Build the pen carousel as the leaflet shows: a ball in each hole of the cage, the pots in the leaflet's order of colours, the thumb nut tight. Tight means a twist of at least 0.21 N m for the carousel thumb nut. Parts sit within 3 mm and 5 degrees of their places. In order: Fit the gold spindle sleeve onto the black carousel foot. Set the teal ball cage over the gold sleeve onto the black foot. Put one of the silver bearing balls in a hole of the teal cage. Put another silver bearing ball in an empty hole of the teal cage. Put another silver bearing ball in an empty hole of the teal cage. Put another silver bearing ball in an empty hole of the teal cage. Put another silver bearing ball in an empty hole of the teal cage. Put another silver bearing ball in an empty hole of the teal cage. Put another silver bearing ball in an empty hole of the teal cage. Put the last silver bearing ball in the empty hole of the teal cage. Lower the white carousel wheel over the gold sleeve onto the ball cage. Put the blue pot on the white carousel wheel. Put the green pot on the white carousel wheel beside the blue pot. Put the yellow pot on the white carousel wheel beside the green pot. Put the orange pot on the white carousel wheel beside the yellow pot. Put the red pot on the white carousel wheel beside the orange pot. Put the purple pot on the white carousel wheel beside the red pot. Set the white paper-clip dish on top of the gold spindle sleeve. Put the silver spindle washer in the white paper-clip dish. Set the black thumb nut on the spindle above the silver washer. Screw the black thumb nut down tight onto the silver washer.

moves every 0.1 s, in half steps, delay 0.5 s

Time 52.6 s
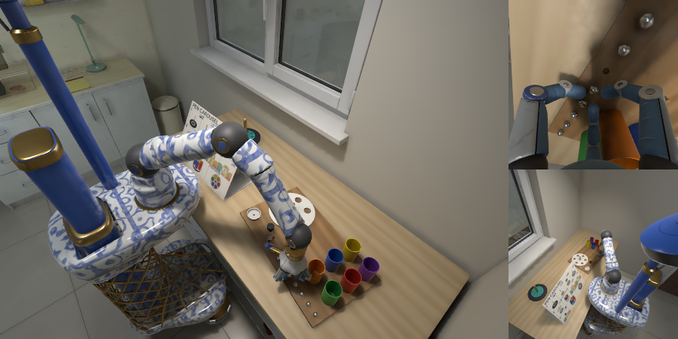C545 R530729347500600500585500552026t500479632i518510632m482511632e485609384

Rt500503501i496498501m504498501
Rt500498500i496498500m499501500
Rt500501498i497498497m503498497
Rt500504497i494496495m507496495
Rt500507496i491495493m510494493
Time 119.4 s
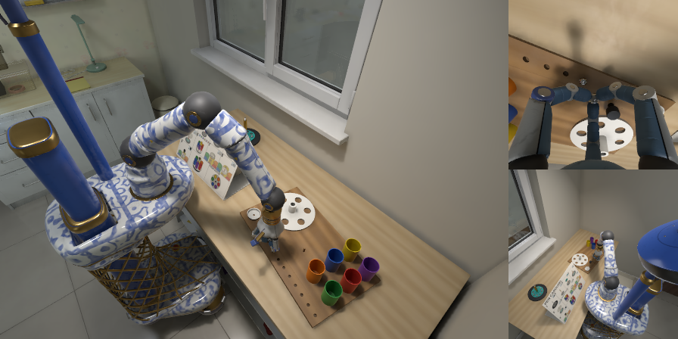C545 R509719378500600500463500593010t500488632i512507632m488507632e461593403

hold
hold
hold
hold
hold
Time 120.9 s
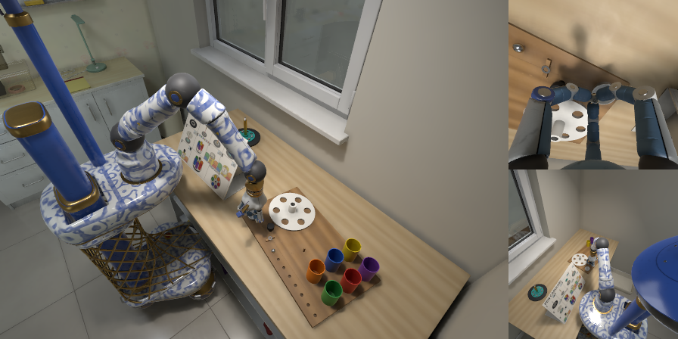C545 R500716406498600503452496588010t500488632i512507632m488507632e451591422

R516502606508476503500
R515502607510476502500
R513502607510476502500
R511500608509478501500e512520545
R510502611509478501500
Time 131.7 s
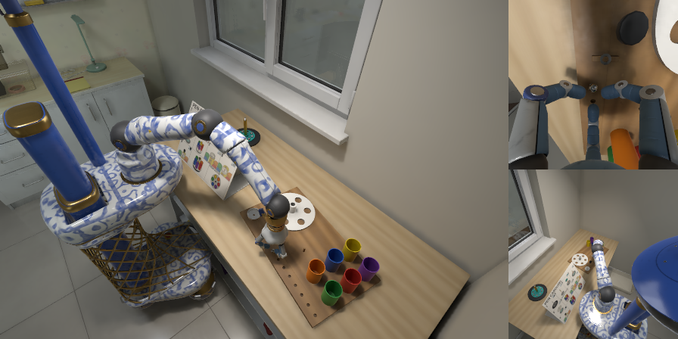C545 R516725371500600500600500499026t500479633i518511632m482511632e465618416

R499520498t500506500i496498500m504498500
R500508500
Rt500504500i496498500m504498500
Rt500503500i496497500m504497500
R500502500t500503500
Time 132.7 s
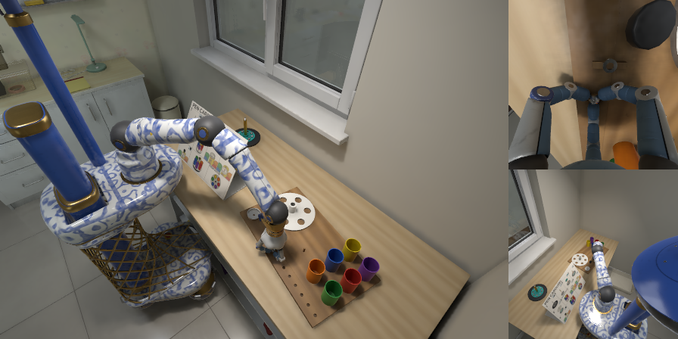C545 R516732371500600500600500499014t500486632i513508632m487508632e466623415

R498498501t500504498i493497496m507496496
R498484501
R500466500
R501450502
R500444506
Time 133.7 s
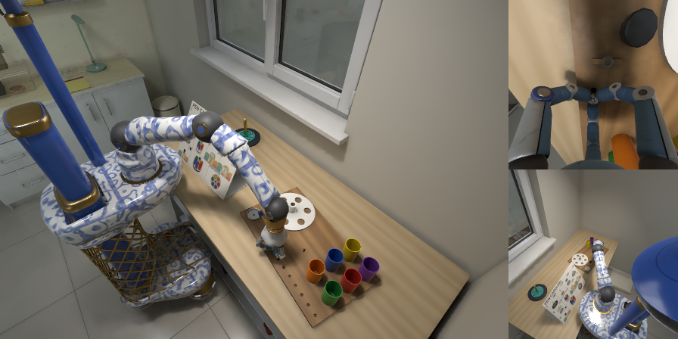C545 R516725371500600500600500499011t500487632i512507632m488507632e464616416

R510480611497490499500
R506482612497490499500
R505482611497492499500
R503482611499492498500
R502482612499492498500
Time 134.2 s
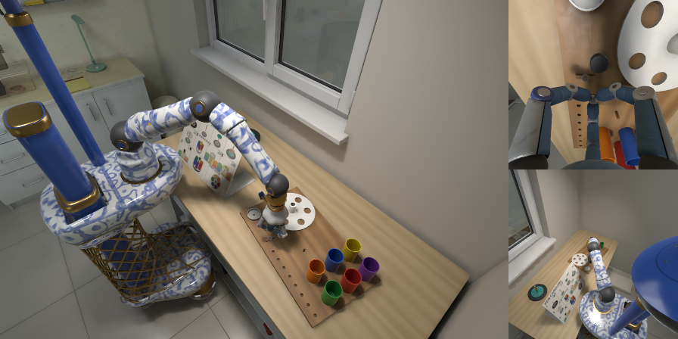C545 R519716390503600498600497505011t500487632i512507632m488507632e462606432

R498484614497492499500
R497484612497492499500
R495482611497492499500
R493482612497492499500e470492567
R490482610497492499500e467496566
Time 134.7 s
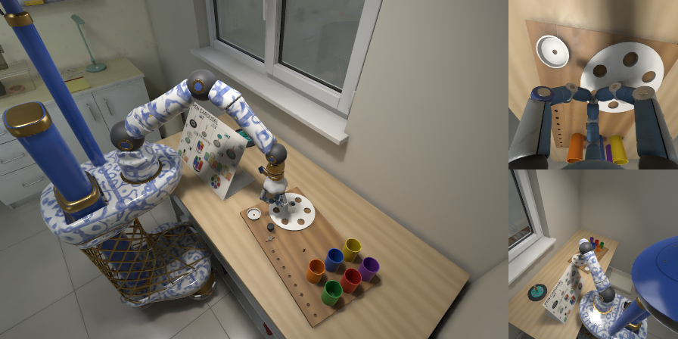C545 R521711419505600496599495513011t500487632i512507632m488507632e457598450

R487482609497492499500
R485480608497492499500
R483478609497492497500
R481478610497492497500
R478478607497492499500
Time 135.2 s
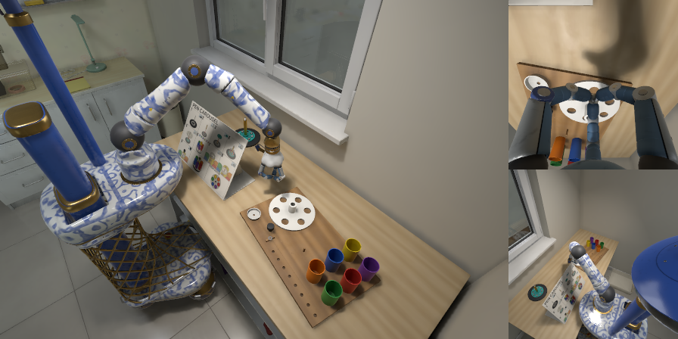C545 R520706449507599493598494521011t500487632i512507632m488507632e449596467

R476478608497492499500
R476478608497492499500
R473478605496490500500
R473478605495490498500
R471478606497490497500e465516545
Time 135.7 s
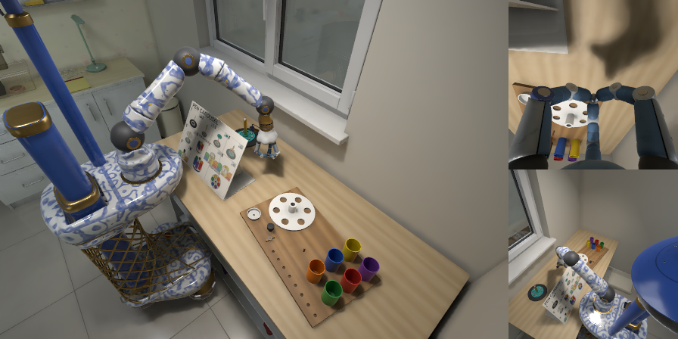C545 R516701478510599491596493528011t500487632i512507631m488507632e439595481

R467480607497492497500
R466482605497492499500
R465486604496490500500
R464490604495488498500
R464496604495490498500t500505497i493496495m508496495
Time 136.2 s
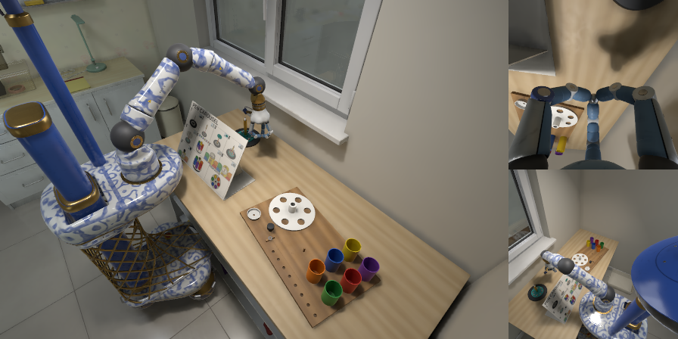C545 R509695506513598488593493536011t500487632i512507631m488507632e430597493

R462502605495490498500i492496495m509495494
R461512603495488498500
R462530594495484498500
R465550582494484496500
R479576552494484496500
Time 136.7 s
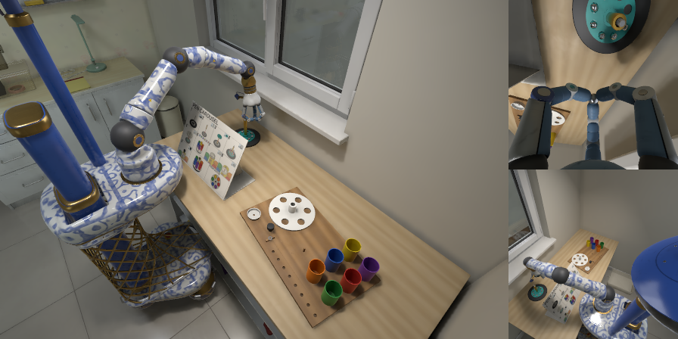C545 R500691534515598485589493545011t500487632i512507631m488507632e424606503

R493596518493486499500
R503602492496488500500
R507594482497490499500
R506570484
R505548491
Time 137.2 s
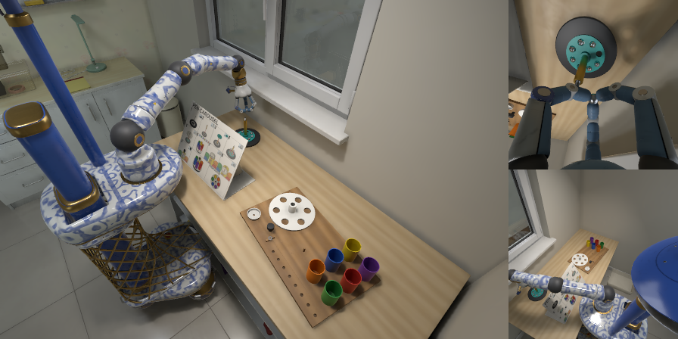C545 R490699559520596481583494556010t500487631i512507631m488507631e425627511

R502524495
R501506497
hold
hold
R502510499
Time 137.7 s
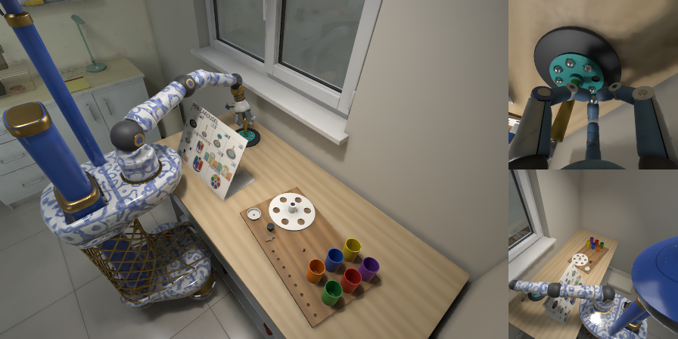C545 R491722557522595479578496563010t500487631i512507631m488507631e425637512

R504520498
R504524498
R502522499t500504497i494497496m507497496
Rt500501499i498499499m502499499
Rt500499500i501500500m499500500
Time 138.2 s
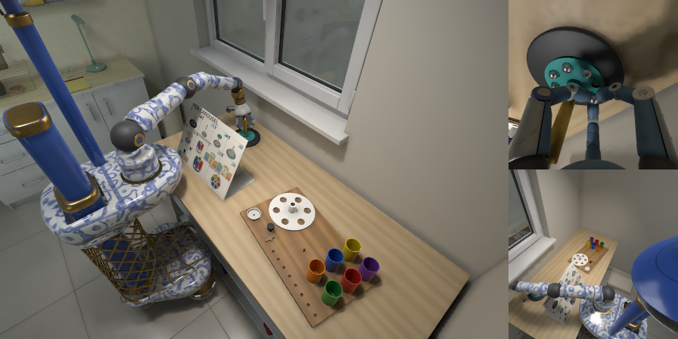C545 R491725557522595479578496563010t500487631i512507631m488507631e426638512

Rt500499500i501501500m499500500
Rt500498500i501501500m499501500
Rt500498500i502501500m498501500
Rt500497500i502501500
Rt500497500i502501500
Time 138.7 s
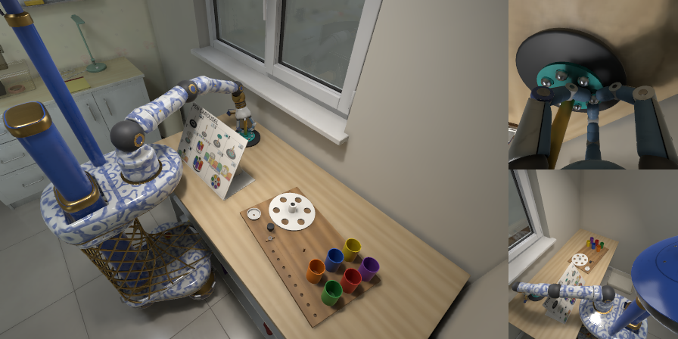C545 R492729556522595479578496563012t500486632i513507632m487507632e427641512

Rm499501500
Ri501501500
hold
R500498500t500499501
R500486500
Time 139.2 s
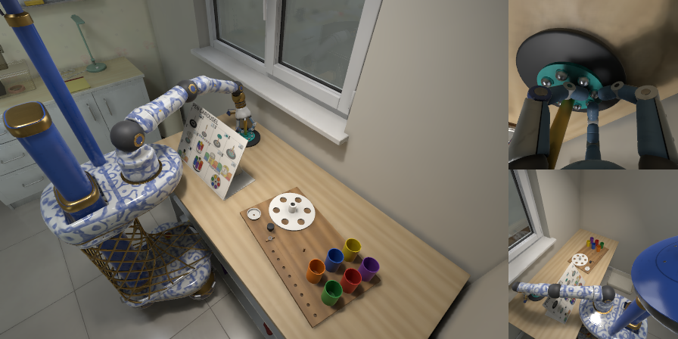C545 R492729556522595479578496563018t500483632i515508632m485508632e427641512

R500468500
R493440505
R486414513501500502500t500498500i502501501m498501501
R480396515503500503500t500493500i507504501m493504501e479438502
R480392509504500505500t500491500i509505500m491505500
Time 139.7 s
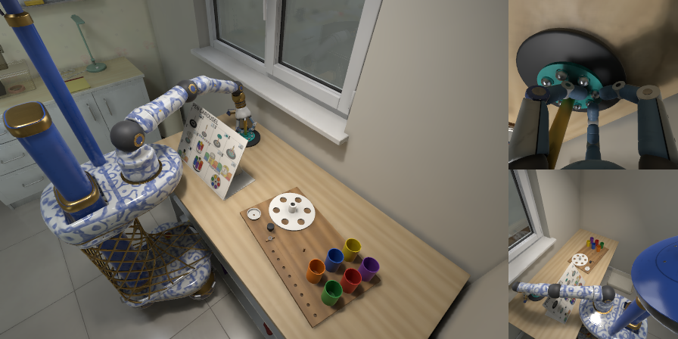C545 R492728556522595479578496563021t500481632i516509632m484509632e427640512

R487400484505502507500i507504500
R501414452505502507500
R518438423505502507500
R527460404505502507500
R536480394505502507500
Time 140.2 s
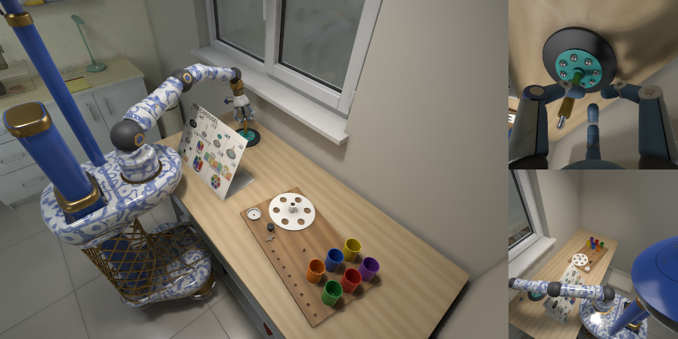C545 R488706559521596481578495563032t500475633i521512633m479512633e422625512

R539492390504502505500
R540502394502500506500
R542506393502500506500
R544510393502502506500
R544514393503502503500e532484463
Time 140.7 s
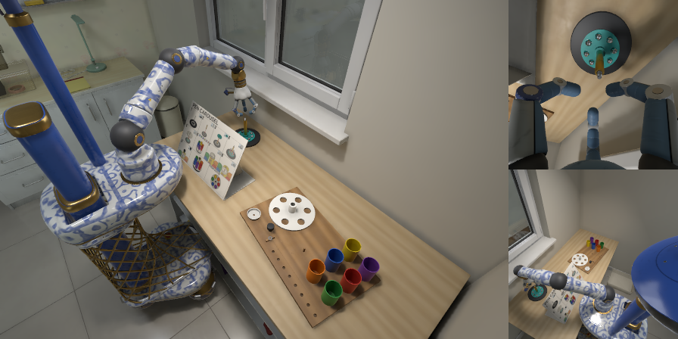C545 R493691539515598487579496561041t500472633i525514633m475514632e421602502

R543516395503502503500
R543516395503500503500
R544518393502500504500
R543520395502502504500
R543520397503502503500
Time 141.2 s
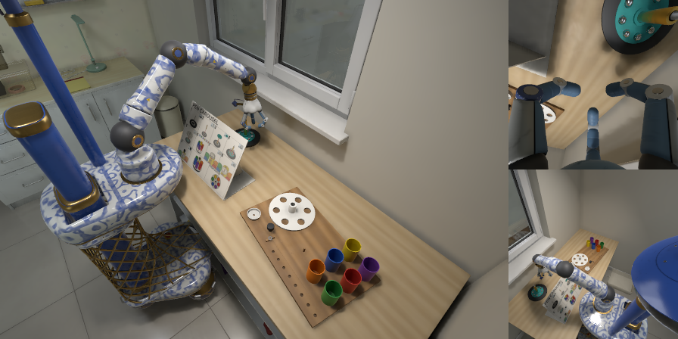C545 R503693511511599490580497560041t500472633i525514633m475514632e429594490

R543520395503500503500
R542520393503500503500
R542520393503502503500
R542520393
R541520396503500501500e544528449
